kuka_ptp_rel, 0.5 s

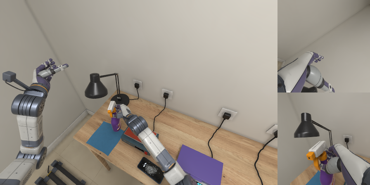R joints 35 15 -44 98 -145 43 -120, 590 94 1133, 4 81 -58, 98 7 17, 21, tips 15 37 125, 20 74 125, 2 71 128, -13 72 121, -28 71 109. L joints 43 28 -9 130 -2 -85 124, 596 281 1468, 93 -37 7, -37 -92 9, 96, tips 15 12 123, 21 -106 124, 4 -106 125, -13 -107 122, -28 -104 102. Torso joints 877. Camera 163 -175 1774, 68 16 -71, 17 -98 -7

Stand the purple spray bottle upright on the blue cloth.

R: PTP_REL {A1 2.64, A2 -8.39, A3 -7.80, A4 -11.49, A5 5.55, A6 -6.47, A7 -8.31}
R: GRIP(5.7)
R: SET_thumb({thumb_x 0.2, thumb_y 1.1, thumb_z -1.0})
R: SET_index({index_x -0.3, index_y 1.2, index_z 0.5})
R: SET_middle({middle_x 0.3, middle_y -0.7, middle_z -1.1})
R: SET_ring({ring_x 0.2, ring_y -2.6, ring_z -0.1})
L: PTP_REL {A1 0.19, A2 -0.09, A3 -0.16, A4 -0.08, A5 -0.09, A6 -0.11, A7 -0.02}
